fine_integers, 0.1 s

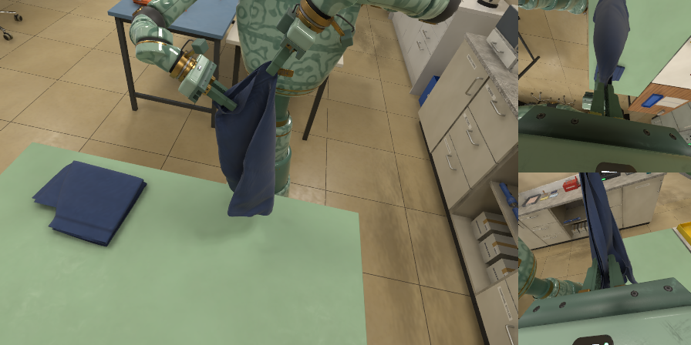R 480 -115 1291, -1 86 -50, 100 1 0, 14. L 487 -31 1408, -3 -41 -91, 100 -8 0, 4. Base. Camera 1115 -17 1756, -68 0 -74, -15 98 14
48036,-11464,129136,-15800,-15871,-9044,1449,48715,-3128,140781,20779,19100,-4453,433,0,0,0

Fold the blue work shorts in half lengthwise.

47947,-11761,128688,-15936,-15786,-9111,1411,48711,-3079,140931,20749,19102,-4470,0,9,-1,0
